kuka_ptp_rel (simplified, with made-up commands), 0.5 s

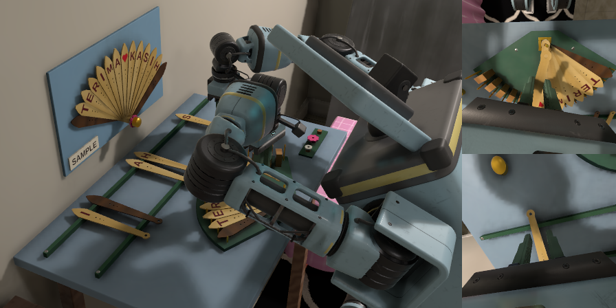R joints 136 33 -92 73 -83 96 -140, 634 -241 860, -1 0 -100, 1 100 0, 29. L joints 146 12 -91 103 110 -88 76, 426 -17 892, 0 -1 -100, 25 97 -1, 19. Torso joints 249. Base. Camera 45 1042 1700, 33 -75 -57, -91 -42 3

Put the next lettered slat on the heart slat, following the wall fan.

R: PTP_REL {A1 -1.17, A2 -0.04, A3 -0.33, A4 -1.80, A5 -0.77, A6 -1.07, A7 -1.84}
L: PTP_REL {A1 -0.01, A2 -0.28, A3 0.05, A4 -0.11, A5 -0.01, A6 -0.01, A7 0.18}
L: GRIP(12.0)
